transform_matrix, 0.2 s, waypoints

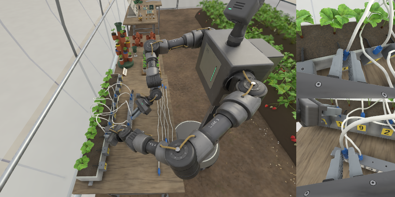R 585 139 165, 72 39 -57, 48 -88 0, 12. L 743 241 135, 73 -36 -57, -45 -89 0, 12. Base. Camera 474 626 884, 1 -66 -75, -100 3 -4
right matrix: 0.501 0.477 0.722 0.585 0.276 -0.879 0.389 0.139 0.820 0.005 -0.572 0.165; gripper: 0.012
left matrix: 0.510 -0.447 0.735 0.743 -0.259 -0.894 -0.365 0.241 0.820 -0.004 -0.572 0.135; gripper: 0.012
base: 0.000 0.000 0.000

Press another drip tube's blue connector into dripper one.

right matrix: 0.506 0.478 0.718 0.580 0.279 -0.878 0.388 0.165 0.817 0.004 -0.577 0.127; gripper: 0.000
left matrix: 0.515 -0.448 0.731 0.742 -0.256 -0.894 -0.368 0.240 0.818 0.003 -0.575 0.121; gripper: 0.000
